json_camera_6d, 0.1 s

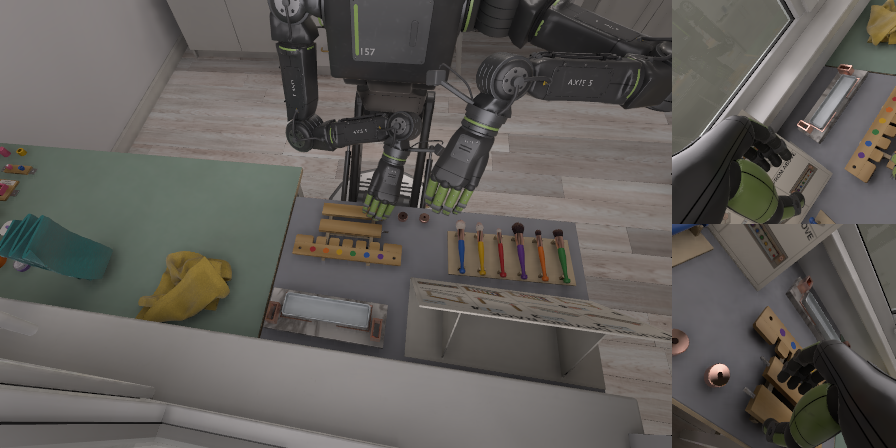R 119 -47 949, -20 44 87, -16 87 -47, 43, tips 15 18 124, 21 76 125, 4 76 125, -13 76 122, -28 79 109. L 201 -60 681, 8 49 87, 57 -74 36, 38, tips 15 -20 125, 21 -73 125, 4 -73 126, -12 -74 122, -27 -76 109. Base. Camera 871, -8 -49 -87
{"right": {"position": [0.119, -0.047, 0.949], "rotation": [0.967, 0.232, 0.107, -0.156, 0.868, -0.472], "gripper": 0.043, "thumb": [0.015, 0.018, 0.124], "index": [0.021, 0.076, 0.125], "middle": [0.004, 0.076, 0.125], "ring": [-0.013, 0.076, 0.122], "little": [-0.028, 0.079, 0.109]}, "left": {"position": [0.201, -0.060, 0.681], "rotation": [-0.820, -0.465, 0.335, 0.568, -0.740, 0.362], "gripper": 0.038, "thumb": [0.015, -0.020, 0.125], "index": [0.021, -0.073, 0.125], "middle": [0.004, -0.073, 0.126], "ring": [-0.012, -0.074, 0.122], "little": [-0.027, -0.076, 0.109]}, "base": [0.000, 0.000, 0.000]}

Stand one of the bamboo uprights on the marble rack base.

{"right": {"position": [0.121, -0.049, 0.950], "rotation": [0.966, 0.234, 0.113, -0.155, 0.869, -0.470], "gripper": 0.043, "thumb": [0.015, 0.017, 0.124], "index": [0.021, 0.076, 0.125], "middle": [0.004, 0.076, 0.125], "ring": [-0.013, 0.076, 0.122], "little": [-0.028, 0.079, 0.109]}, "left": {"position": [0.201, -0.060, 0.681], "rotation": [-0.819, -0.465, 0.335, 0.568, -0.740, 0.361], "gripper": 0.038, "thumb": [0.015, -0.020, 0.125], "index": [0.021, -0.073, 0.125], "middle": [0.004, -0.073, 0.126], "ring": [-0.012, -0.074, 0.122], "little": [-0.027, -0.076, 0.109]}, "base": [0.000, 0.000, 0.000]}
